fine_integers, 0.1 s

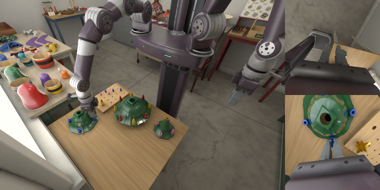R 540 -127 844, 0 0 -100, -69 -73 0, 12. L 171 416 1051, 0 -1 -100, 99 11 0, 22. Base. Camera 695 363 1429, -55 -46 -70, -65 76 1
53997,-12717,84378,-29168,11618,-39,1183,17142,41641,105058,20955,23339,-174,2183,0,0,0

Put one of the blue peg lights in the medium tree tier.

54031,-12728,83792,-29164,11617,-52,887,17151,41643,105054,20953,23336,-171,2183,14,0,-1
